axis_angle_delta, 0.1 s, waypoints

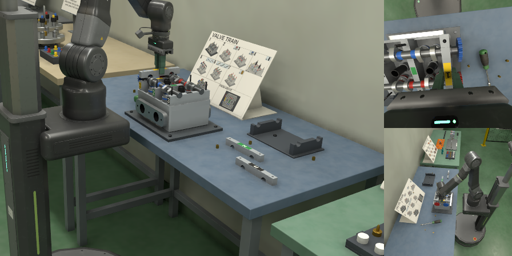R 410 77 179, 0 -1 -100, 3 100 -1, 18. Base. Camera -646 -1530 695, 57 74 -36, 81 -59 5

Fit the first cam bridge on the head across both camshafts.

position: 0.0 -0.1 -0.5; rotation: 0.52 0.34 -0.79 1.1; gripper: 0.0
base: 0.0 0.0 0.0
